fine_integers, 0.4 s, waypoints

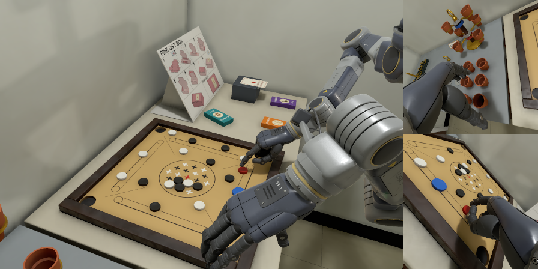R 351 -318 33, 15 -2 -99, 97 -17 15, 0, tips 33 78 95, 29 110 122, 5 41 64, -10 37 59, -22 37 54. L 541 100 227, 0 0 -100, -100 0 0, 96, tips 15 12 123, 21 -106 124, 4 -106 125, -13 -107 122, -28 -104 102. Base. Camera 670 379 614, -15 -83 -54, -99 15 5
35133,-31767,3346,23133,19453,1557,0,3268,7806,9473,2869,10973,12171,538,4055,6414,-1004,3748,5897,-2212,3727,5447,54060,9985,22659,-22215,22210,57,9600,1506,1199,12309,2109,-10566,12423,401,-10620,12530,-1253,-10689,12154,-2814,-10437,10222,0,0,0

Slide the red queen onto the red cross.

34989,-31819,1769,23132,19449,1555,0,3274,7882,9433,2866,10935,12172,535,4011,6480,-1022,3741,5869,-2164,3754,5479,54067,9984,22657,-22212,22208,31,9600,1506,1199,12309,2109,-10567,12423,401,-10620,12530,-1253,-10689,12154,-2814,-10437,10222,1,0,4
